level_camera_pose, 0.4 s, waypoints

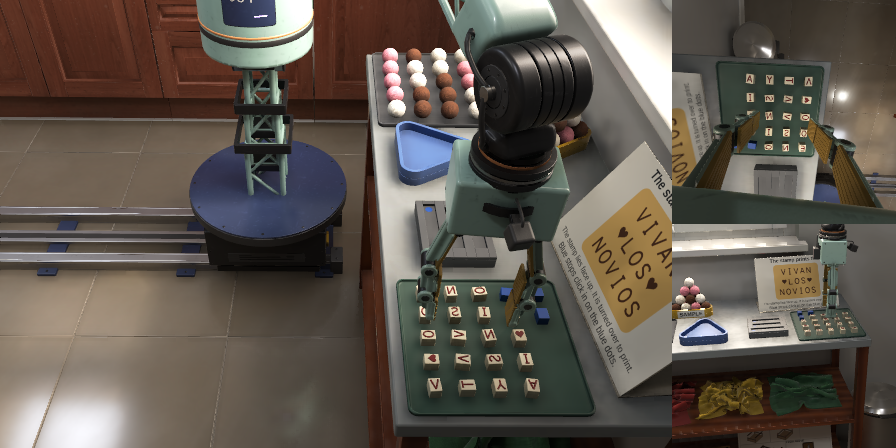R 191 663 562, -1 100 2, -100 -1 9, 95. Base. Camera 751, 1 68 73, 100 -1 0
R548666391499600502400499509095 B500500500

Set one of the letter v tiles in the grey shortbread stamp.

R546672383500600500401500510034
